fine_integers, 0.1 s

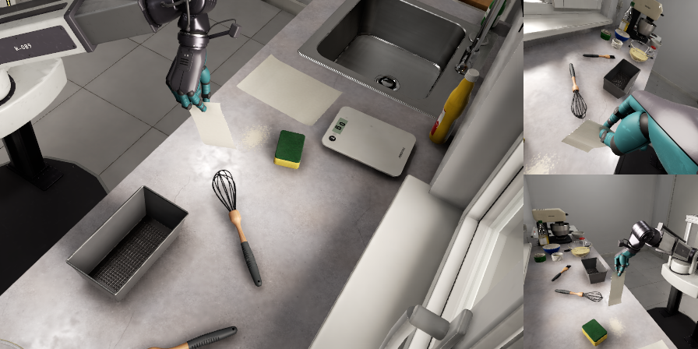R 632 155 179, 19 22 -96, 11 -97 -20, 0, tips 20 40 122, 21 54 121, 7 36 87, -8 31 79, -18 32 70. Camera 1107 -541 1000, -25 58 -78, 85 52 11
63214,15526,17928,-29101,-1254,-3003,0,1973,4010,12175,2121,5375,12068,677,3634,8658,-840,3138,7852,-1803,3203,7042

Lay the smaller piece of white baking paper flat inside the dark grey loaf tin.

63814,12205,21439,-28870,-948,-2973,0,2067,4391,12074,2104,5194,12010,677,3635,8668,-853,3200,7820,-1742,3219,7060
